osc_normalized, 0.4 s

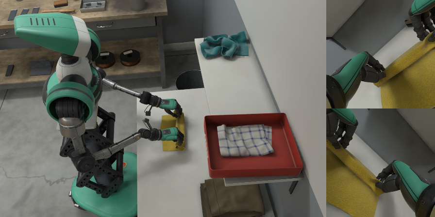R 472 -98 831, 45 2 -90, 88 17 44, 4, tips 15 34 125, 21 54 127, 3 54 126, -12 47 122, -28 49 109. L 484 74 831, 44 -5 -90, -88 18 -44, 2, tips 16 -37 126, 21 -55 127, 4 -54 127, -13 -47 122, -28 -49 109. Base. Camera 393 -1133 2241, 1 67 -74, 100 -7 -6

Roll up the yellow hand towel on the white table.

[-0.122, 0.003, -0.046, -0.011, -0.133, 0.007, 1.00, 0.000, 0.000, 0.000, 0.000, 0.000, 0.000, 0.000, 0.000, 0.000, 0.000, 0.000, 0.000, 0.000, 0.000, 0.000, -0.124, -0.001, -0.052, 0.003, -0.128, -0.005, 1.00, 0.000, 0.000, 0.000, 0.000, 0.000, 0.000, 0.000, 0.000, 0.000, 0.000, 0.000, 0.000, 0.000, 0.000, 0.000, 0.000, 0.000, 0.000]
